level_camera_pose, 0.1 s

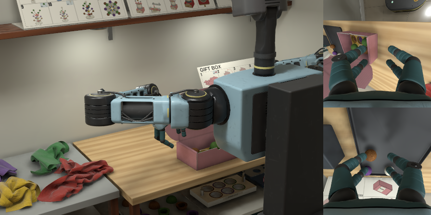R 447 730 2018, -7 99 14, -85 1 -52, 43, tips 19 -30 131, 19 30 131, -19 30 131, -19 -30 131. L 26 673 1621, 42 87 26, -75 50 -44, 46, tips 18 31 131, 19 -31 131, -19 -31 131, -19 30 131. Base. Camera 827, -1 32 95, 100 3 0
R612683754493599514415501448043t500500500i500500500m500500500r500500500 L507668655542587526425550456046t500500500i500500500m500500500r500500500 B500500500

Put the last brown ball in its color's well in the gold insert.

R616684760492599515415501448044m500500501r500501501 L507668655543587526425550456046m500499500
